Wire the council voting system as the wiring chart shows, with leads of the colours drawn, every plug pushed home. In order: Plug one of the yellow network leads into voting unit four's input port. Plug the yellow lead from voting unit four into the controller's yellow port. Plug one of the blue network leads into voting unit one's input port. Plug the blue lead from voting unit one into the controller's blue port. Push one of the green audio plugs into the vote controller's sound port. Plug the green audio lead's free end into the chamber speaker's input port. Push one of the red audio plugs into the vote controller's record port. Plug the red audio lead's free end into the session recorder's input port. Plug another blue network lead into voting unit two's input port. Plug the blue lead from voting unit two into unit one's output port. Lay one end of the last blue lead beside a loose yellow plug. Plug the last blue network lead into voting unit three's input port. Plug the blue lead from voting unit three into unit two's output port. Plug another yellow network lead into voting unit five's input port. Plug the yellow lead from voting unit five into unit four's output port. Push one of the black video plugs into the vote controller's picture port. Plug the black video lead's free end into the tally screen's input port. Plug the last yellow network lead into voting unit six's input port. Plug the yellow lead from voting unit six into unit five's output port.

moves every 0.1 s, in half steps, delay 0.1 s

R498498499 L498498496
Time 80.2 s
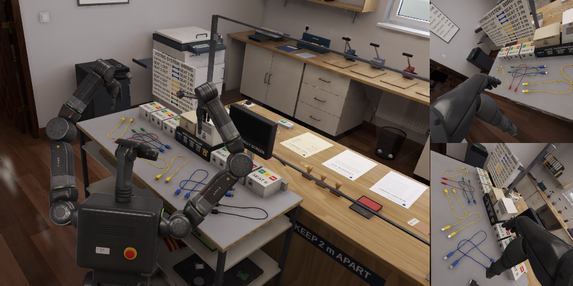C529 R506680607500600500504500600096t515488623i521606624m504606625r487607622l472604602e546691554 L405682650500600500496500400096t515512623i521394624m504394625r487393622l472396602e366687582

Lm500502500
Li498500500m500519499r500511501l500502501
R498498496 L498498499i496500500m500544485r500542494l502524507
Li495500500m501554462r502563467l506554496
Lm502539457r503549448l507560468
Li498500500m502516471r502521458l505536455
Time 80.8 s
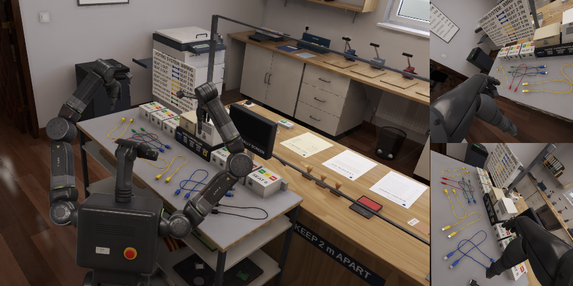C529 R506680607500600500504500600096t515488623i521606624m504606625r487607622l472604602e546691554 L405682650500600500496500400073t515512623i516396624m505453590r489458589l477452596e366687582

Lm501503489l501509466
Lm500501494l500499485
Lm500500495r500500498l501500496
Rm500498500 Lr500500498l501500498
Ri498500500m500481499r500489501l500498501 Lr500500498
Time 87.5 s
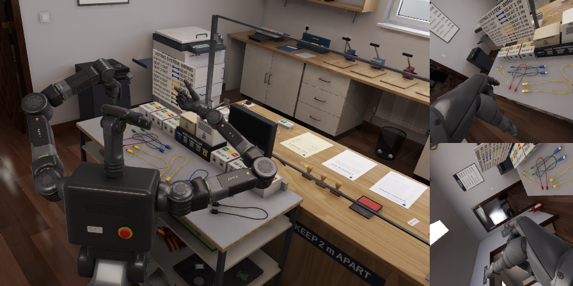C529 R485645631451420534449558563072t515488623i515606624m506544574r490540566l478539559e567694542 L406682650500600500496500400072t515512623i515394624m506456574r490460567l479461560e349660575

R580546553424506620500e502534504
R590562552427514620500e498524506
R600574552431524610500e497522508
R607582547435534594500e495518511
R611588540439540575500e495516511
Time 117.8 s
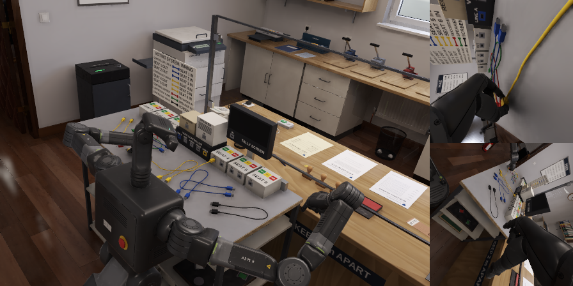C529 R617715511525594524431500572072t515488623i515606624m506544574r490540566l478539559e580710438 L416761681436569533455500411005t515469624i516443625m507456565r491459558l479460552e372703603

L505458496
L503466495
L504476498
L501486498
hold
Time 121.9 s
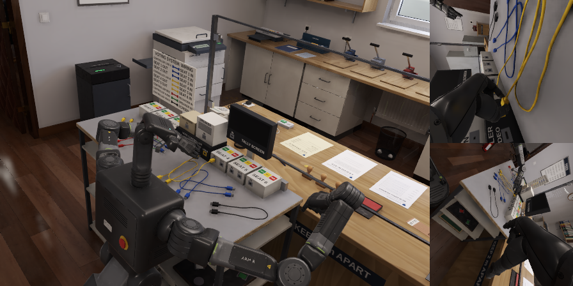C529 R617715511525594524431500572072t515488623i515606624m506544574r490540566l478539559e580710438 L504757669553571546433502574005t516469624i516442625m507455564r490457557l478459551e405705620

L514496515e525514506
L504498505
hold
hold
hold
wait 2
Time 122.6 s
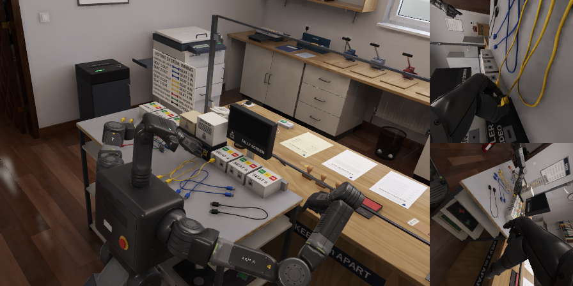C529 R617715511525594524431500572072t515488623i515606624m506544574r490540566l478539559e580710438 L506757671553571546433502574005t516469624i516442625m507455564r490457557l478459551e408707621

L497498498t499493498
hold
hold
hold
L502496504505502503500
L507496507510502507500
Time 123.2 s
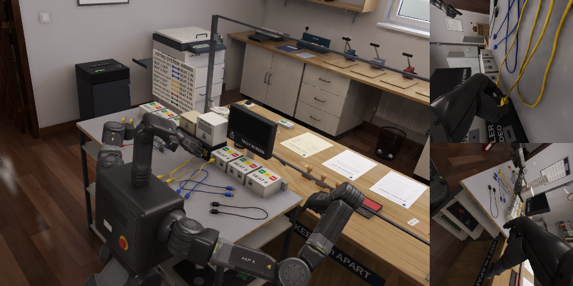C529 R617715511525594524431500572072t515488623i515606624m506544574r490540566l478539559e580710438 L506757671553571546433502574005t515469624i516442625m507455564r490457557l478459551e409707621

L510496507508502506500
L510498507
L507498507
L507498507
L505496506
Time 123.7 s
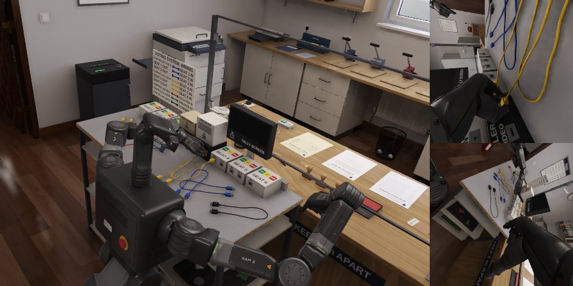C529 R617715511525594524431500572072t515488623i515606624m506544574r490540566l478539559e580710438 L509757673551571548434496575005t515469624i516442625m507455564r490457557l478459551e412706621

L507496505t502494499i501507498
L507496505t501492498i501509497m500500499
Lt500490498i501510497
L502498504t500488497i502512496
Lt499487496i502513495
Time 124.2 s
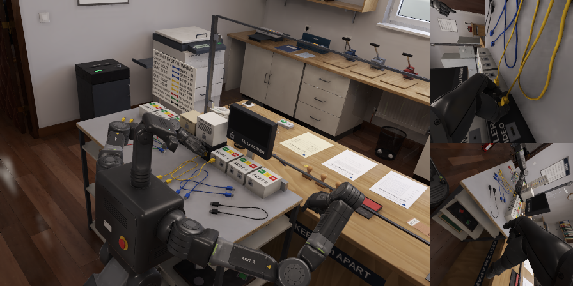C529 R617715511525594524431500572072t515488623i515606624m506544574r490540566l478539559e580710438 L510757674551571548434496575005t517468624i516442625m507455563r490457557l478459551e414707621

Lt500485495i503515494
Lt500484495i503516494
hold
L502498504t501476490i504524489
L503498510t502470487i505530485
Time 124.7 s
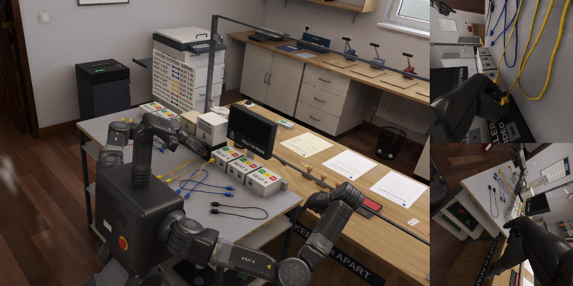C529 R617715511525594524431500572072t515488623i515606624m506544574r490540566l478539559e580710438 L510757674551571548434496575004t517468624i517443625m507455563r490457557l478459551e414707622

L505500513t502470486i506530484
L506500516t502470487i506531484
L506498519
L507500522
L507500525
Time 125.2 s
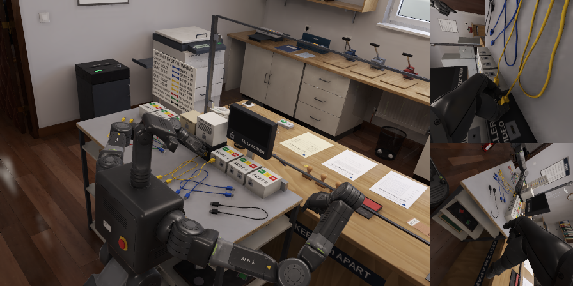C529 R617715510525594524431500572072t515488623i515606624m506544574r490540566l478539559e580710438 L510757675552571547435497576002t517466623i517442625m507455563r490457557l478459551e417708622

L508500523t502471487i506533483
L507502517
L506500512
L507502510
hold
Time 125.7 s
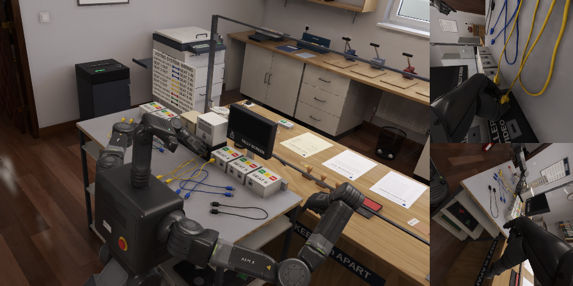C529 R617715510525594524431500572072t515488623i515606624m506544574r490540566l478539559e580710438 L511757676552571548435497576002t518466623i516441626m507455563r490457557l478459551e418708622

hold
hold
R495506521501508498500t500505501i500495501 L502500504t500485495i503518493
R488512538502516497500t500511502i500490502 L498498499500500500500t500499500i500501500
R479518554505524493500t500512501i500488501 L498498499t500501500i500499500
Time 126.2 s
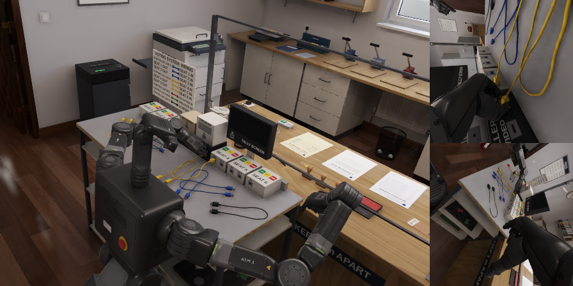C529 R616716514527593523435500576063t515493624i515600625m506544574r490540566l478539559e580711438 L511757676551571548435496576004t518467624i516441626m507455563r490457557l478459551e417707622

R476520561506528492500t500512500i500487500 L497496498t500501500i499498500
R472520563507532490500t500510500i500489500 L487484488t500501499i500498499
R471520565507536490500t500511500i500488500 L473466476t500502500i500498500
R470518562507538490500t500512500i500488500 L457444464495498504500t499508500i499491500m500500503r500501502l500501502e444462492
R471520561505536489500t500510500i500488500 L447430457489498512500t498509501i499490500m500501504r500503504l501503503
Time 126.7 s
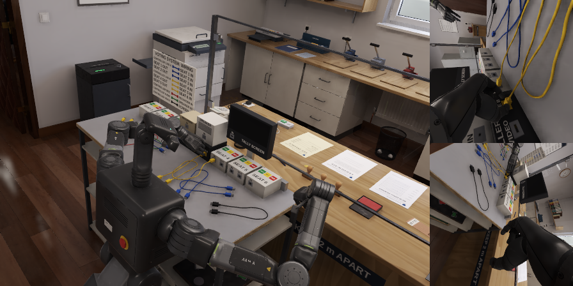C529 R610722530540590517459501591035t515512625i515579625m506544574r490540566l478539559e580715438 L507751672551572547434497575011t518471624i516436626m507456564r490458557l478459552e410704621

R475520559505536489500t500509500i500493500 L441420455483498517500t498506501m500501508r500502506l500502505
R477522560504536488500t500509500i500495500 L441420455479496519500m500501507r500501504
R477518560504536488500t500499500 L439416459478496521500t499501500m499500506l501500503
R475516559504536488500t500505498i500490498m500500498r500500498l501501499 L437414460478496521500m499500502r500500502l501500502
R478518555502536487500t500503500i500498500m500500501r499500500l501500500e506508536 L437414460478496521500m500499502r500500502e478464489
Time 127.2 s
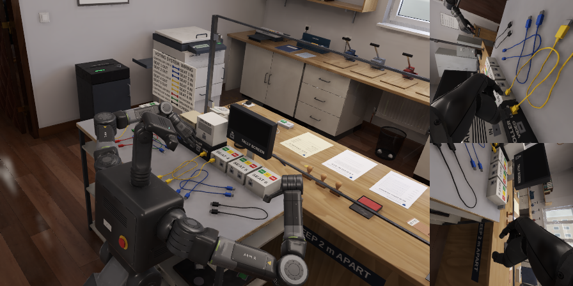C529 R605727545552585505490500599021t515521624i515569625m506543573r490540566l479539559e581718449 L491732661537586536432498574020t516478624i515428626m506457573r490460563l479461558e399694618

R478518555502538487500t500507499i500496499m501500500r500500499e504512577 L442416461479496519500i500501500r500500502l500500502
R479516556499538487500t500499501i500503501m500500501r500500501l500500501 L452428468482496514500m500500501r500500502
R477520560498538489500t500499500 L461446475486498512500
R479516561498536489500t500499500 L476464485
R476520561497536488500 L485480490497500505500
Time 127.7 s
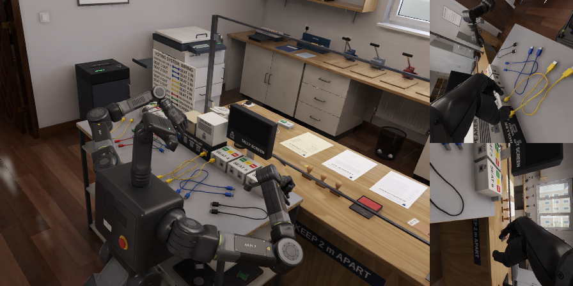C529 R600732560560579486522500598017t515524624i516569626m506543574r490540566l479539560e581720471 L479716654525594525431500572020t515478624i515429626m506457574r490460566l479461560e395689616

R476520561497536488500
R476520564497536488500
R478522565495536489500
R477522567495534489500
R480518559495528489500
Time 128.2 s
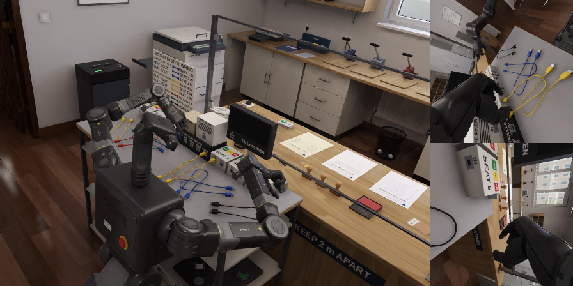C529 R594738576559572464552500586017t515524624i516569626m506543574r490540566l479539560e571721499 L478716654525594524431500572020t515478624i515429626m506457574r490460566l479461560e395689616

R483514547496522492500
R489510529498514496500
R492504514501508498500
R499500502 L501496496
R498500499500500500500
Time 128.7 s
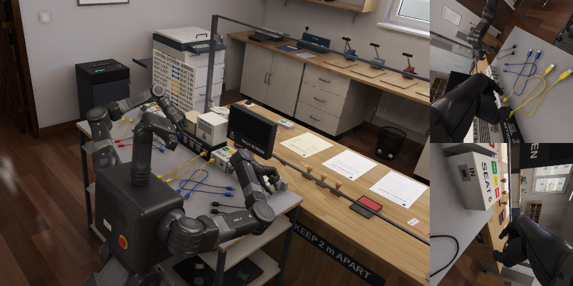C529 R591740583557570456562499579017t515524624i516569626m506543574r490540566l479539560e564720509 L479716654525594524431500572020t515478624i515429626m506457574r490460566l479461560e395689616

hold
hold
hold
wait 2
R503498495 L501496496
R505498493 L502496494
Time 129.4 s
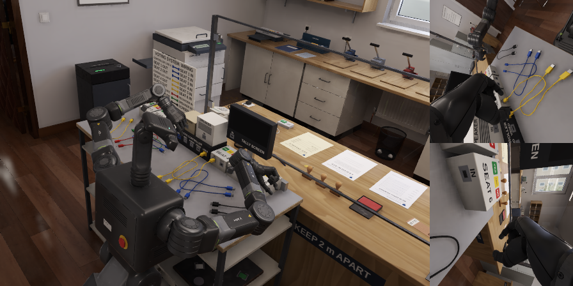C529 R591740583557569456561500579017t515524624i516569626m506543574r490540566l479539560e564720509 L479716654525594524431500572020t515478624i515429626m506457574r490460566l479461560e395689616

hold
hold
hold
hold
B500503500
B499508500
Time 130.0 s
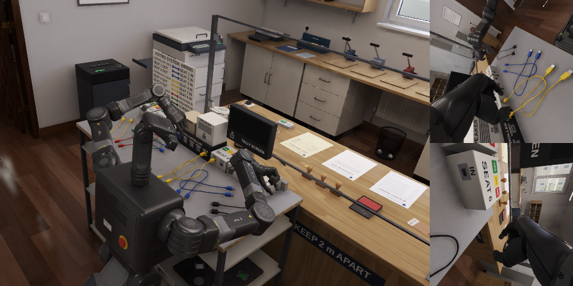C529 R592740583557570456561500579017t515524624i516569626m506543574r490540566l479539560e564720509 L479715653524594524431500572020t515478624i515429626m506457574r490460566l479461560e395689616

B499514500
B499519500
B498523499
B497528499
B497533499
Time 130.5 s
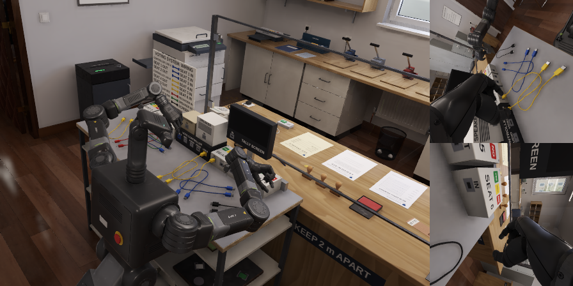C529 R585740589557569456562500579017t515524624i516569626m506543574r490540566l479539560e556720516 L472716660525594524431500572020t515478624i515429626m506457574r490460566l479461560e387689623

B497537500
B497540500
B497545499
B497548499
B496552499
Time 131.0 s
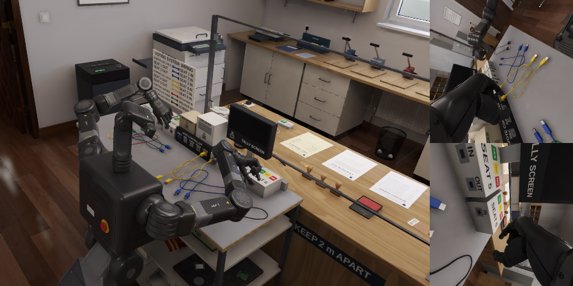C529 R569740603557570456562500579017t515524624i516569626m506543574r490540566l479539560e540720531 L457715673525594524431500572020t515478624i515429626m506457574r490460566l479461560e371689638

B495554499
B495557499
B495560499
B495561499
B495562499
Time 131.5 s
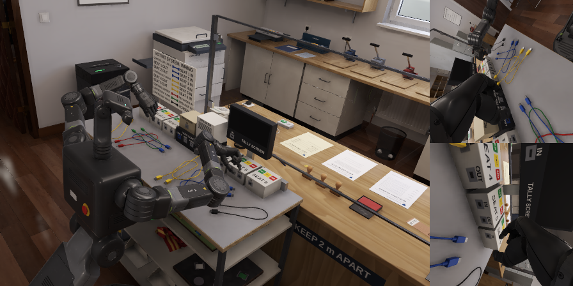C529 R547740622556569455562500578017t515524624i516569626m506543574r490540566l479539560e517720551 L435715693525594524431500573020t515478624i515429626m506457574r490460566l479461560e348689659

B495564499
B495565499
B495564499
B495566499
B495565499
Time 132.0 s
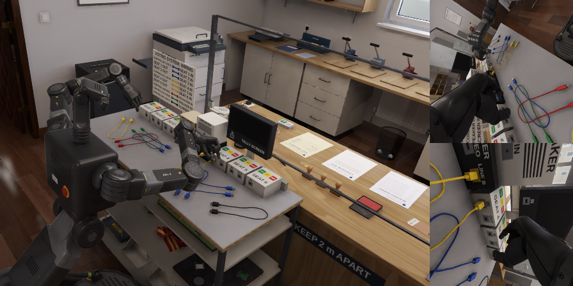C529 R522740645556569455562500578017t515524624i516569626m506543574r490540566l479539560e492720573 L410715716525594524432500573020t515478624i515429626m506457574r490460566l479461560e323689682

B495564499
B495563499
B495562499
B495559499
B496557499
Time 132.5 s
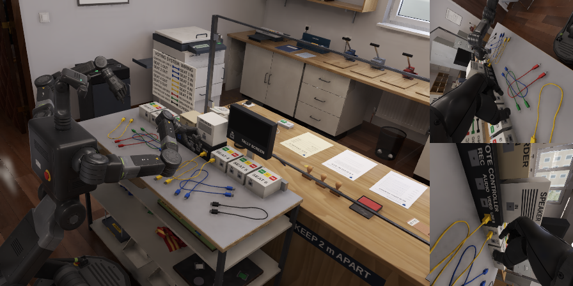C529 R497740667556569455563500578017t515524624i516569626m506543574r490540566l479539560e467720595 L385716739525594524432500573020t515478624i515429626m506457574r490460566l479461560e299689705

L501496496500500500500 B496555499
B496552499
L500498497 B496548500
B496545500
B497541499
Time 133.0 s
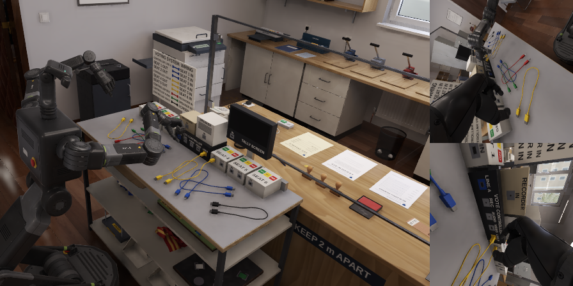C529 R477740686556569455563500578017t515524624i516569626m506543574r490540566l479539560e447720613 L365716758525594523432500573020t515478624i515429626m506457574r490460566l479461560e279689723

B497538499
B497533499
B498529500
B498524500
B498519500
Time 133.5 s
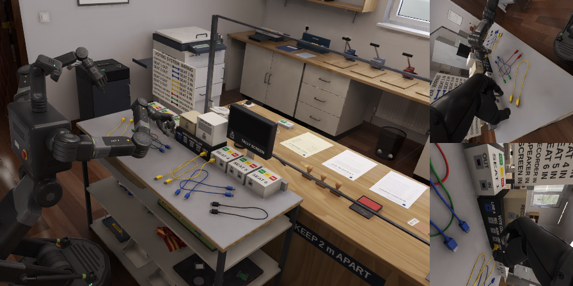C529 R464740697556569455563500578017t515524624i516569626m506543574r490540566l479539560e435720625 L352715770525594523432500573020t515478624i515429626m506457574r490460566l479461560e267689735

B499514499
B500509500
hold
hold
hold
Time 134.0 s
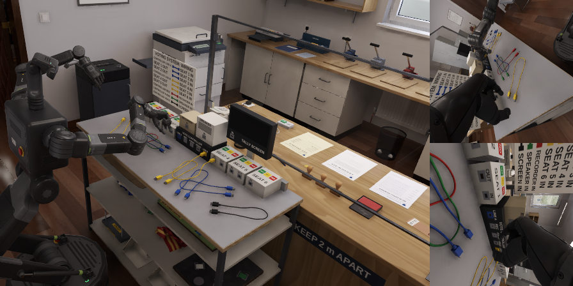C529 R460740701556569455563500578017t515524624i516569626m506543574r490540566l479539560e432720627 L349716774525594523432500573020t515478624i515429626m506457574r490460566l479461560e264689738

hold
hold
R498514506 L498498499
R502530511
R501542508
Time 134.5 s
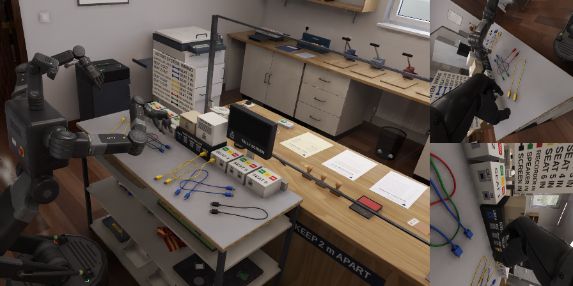C529 R460742702556569455563500578017t515524624i516569626m506543574r490540566l479539560e431721628 L349715774525594523432500573020t515478624i515429626m506457574r490460566l479461560e264689738

R502540504
R501530498
R500514497
R500506497
R500500497
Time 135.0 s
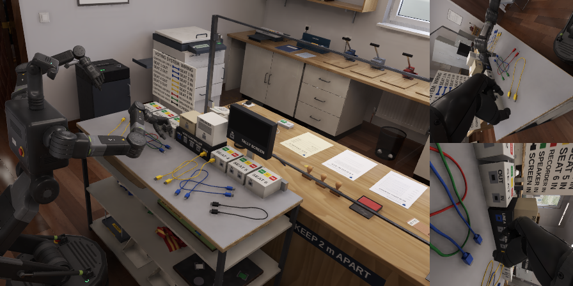C529 R461750703556569455563500578017t515524624i516569626m506543574r490540566l479539560e430725628 L349715774525594523432500573020t515478624i515429626m506457574r490460566l479461560e264689738

hold
hold
R500512497
R501526498502500501500
R501544498
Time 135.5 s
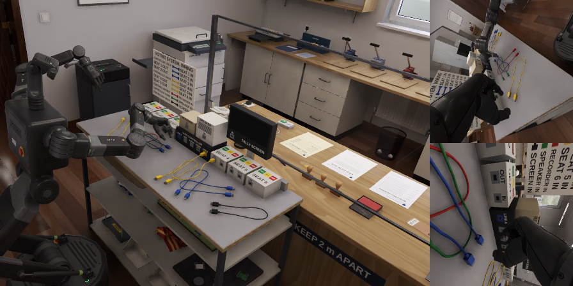C529 R460753703556570455563500578017t515524624i516569626m506543574r490540566l479539560e429726628 L349715774525594523432500573020t515478624i515429626m506457574r490460566l479461560e264689738

R501550498503500502500
R500550497
R500540497502498501500
R500528497
R500518497
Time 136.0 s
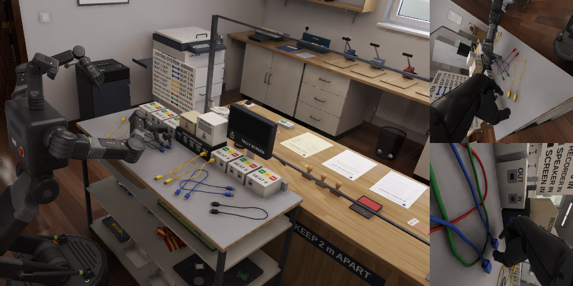C529 R461764703555571456562500578017t515524624i516569626m506543574r490540566l479539560e428732627 L349715774525594523432500573020t515478624i515429626m506457574r490460566l479461560e264689738

R500508497
hold
Ri499500500
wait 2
Rt500504501i500494500
hold
Rt501505500i501493500
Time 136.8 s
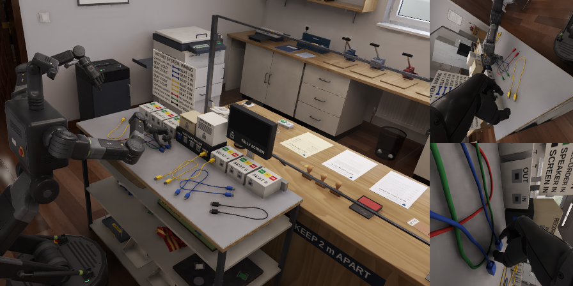C529 R460765703555571456562500578013t514527625i515566626m506543574r490540566l479539560e427732627 L349715774525594523432500573020t515478624i515429626m506457574r490460566l479461560e264689738

Rt501506500i501493500
Rt501506500i501493500
R500498497t500505500i501492500
R498492499t500506499i501493499
R498484499t501507498i502491497r500500499l500500499
